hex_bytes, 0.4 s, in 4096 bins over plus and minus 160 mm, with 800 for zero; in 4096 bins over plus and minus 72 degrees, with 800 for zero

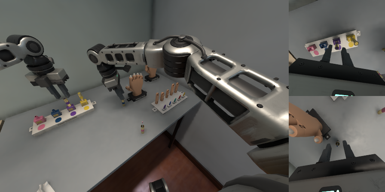R -117 318 383, 25 97 5, 18 0 -98, 38. L -379 288 339, 0 100 0, 99 0 16, 30. Base. Head -16 41. Camera 402, 0 65 76, 100 0 0

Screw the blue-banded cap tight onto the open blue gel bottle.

78A8039C17FD801807A827FE7FD66A8008023D4B9F800800800800800
